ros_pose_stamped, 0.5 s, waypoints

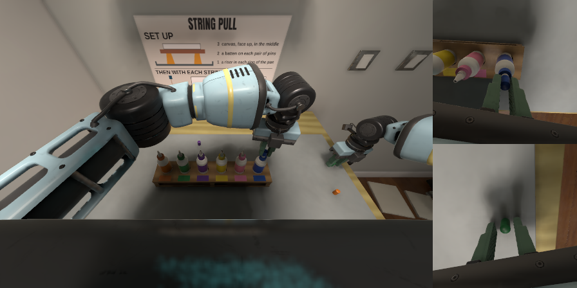R 452 -495 887, 0 1 -100, 10 -100 -1, 28. L 405 -158 1032, 2 -1 -100, -17 -98 0, 14. Base. Head 0 50. Camera 125 1 1408, 64 0 -77, 0 -100 0
right_pose: {position: {x: 0.4523, y: -0.4955, z: 0.8866}, orientation: {x: -0.999, y: -0.048, z: -0.002, w: 0.005}}
right_gripper: {position: 0.0276}
left_pose: {position: {x: 0.4049, y: -0.1581, z: 1.0322}, orientation: {x: 0.996, y: -0.087, z: 0.008, w: 0.002}}
left_gripper: {position: 0.0141}
base: {forward: 0.0000, left: 0.0000, turn_left: 0.000}
head: {pan: 0.001, tilt: 0.879}

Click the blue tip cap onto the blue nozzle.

right_pose: {position: {x: 0.4536, y: -0.4960, z: 0.8865}, orientation: {x: -0.999, y: -0.048, z: -0.002, w: 0.005}}
left_pose: {position: {x: 0.4054, y: -0.1572, z: 1.0197}, orientation: {x: 0.996, y: -0.087, z: 0.004, w: -0.004}}
left_gripper: {position: 0.0000}
base: {forward: -0.0002, left: -0.0002, turn_left: 0.000}
head: {pan: -0.010, tilt: 0.876}
